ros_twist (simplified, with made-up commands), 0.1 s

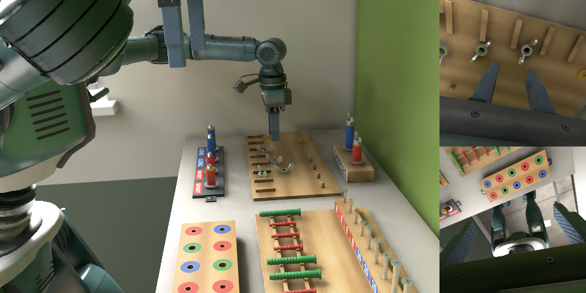R 349 -50 1229, 0 0 -100, 0 -100 0, 110. L 418 474 919, 0 -1 -100, -18 98 -1, 39. Base. Camera 512 -681 1333, -19 92 -36, 98 18 -7

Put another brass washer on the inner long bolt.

right_twist: {linear: {x: 0.000, y: 0.000, z: 0.000}, angular: {x: 0.00, y: 0.00, z: 0.00}}
right_gripper: {position: 0.110}
left_twist: {linear: {x: 0.138, y: 0.197, z: -0.021}, angular: {x: 0.00, y: 0.00, z: 0.00}}
left_gripper: {position: 0.039}
cmd_vel: {linear: {x: 0.000, y: 0.000}, angular: {z: 0.00}}
